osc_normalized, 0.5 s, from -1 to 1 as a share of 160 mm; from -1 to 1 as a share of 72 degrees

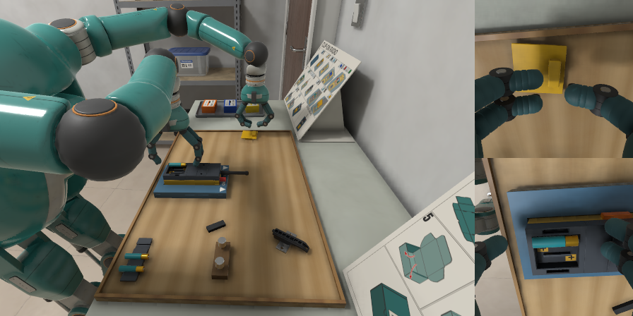R 369 38 72, 0 0 -100, 100 0 0, 86, tips 0 -51 145, 12 53 146, -12 51 146. L 575 285 49, 0 0 -100, 99 -12 0, 17, tips 0 17 129, 12 -16 131, -12 -17 130. Base. Camera 553 -517 430, -4 84 -54, 100 4 -2

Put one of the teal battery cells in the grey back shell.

[-0.001, -0.132, 0.096, 0.001, -0.001, 0.402, -0.63, 0.000, -0.010, -0.002, 0.000, 0.023, 0.003, 0.000, 0.000, 0.000, 0.000, 0.000, 0.000, 0.000, 0.000, 0.000, 0.74, 0.000, 0.000, 0.000, 0.000, 0.000, 0.000, 0.000, 0.000, 0.000, 0.000, 0.000, 0.000]
